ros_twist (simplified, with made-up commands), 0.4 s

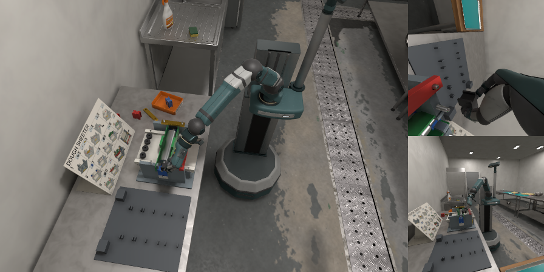R 634 -481 225, 4 -67 -74, 100 5 0, 11, tips 15 28 125, 16 64 126, 7 45 63. Base. Camera 1230 -245 1305, -59 -7 -80, -14 99 2

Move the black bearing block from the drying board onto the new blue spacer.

twist: {linear: {x: -0.068, y: -0.069, z: -0.032}, angular: {x: 0.00, y: 0.00, z: -0.13}}
gripper: {position: 0.000}
thumb: {thumb_x: 0.000, thumb_y: 0.000, thumb_z: 0.000}
index: {index_x: 0.000, index_y: 0.000, index_z: 0.000}
middle: {middle_x: 0.000, middle_y: 0.000, middle_z: 0.000}
cmd_vel: {linear: {x: 0.000, y: 0.000}, angular: {z: 0.000}}
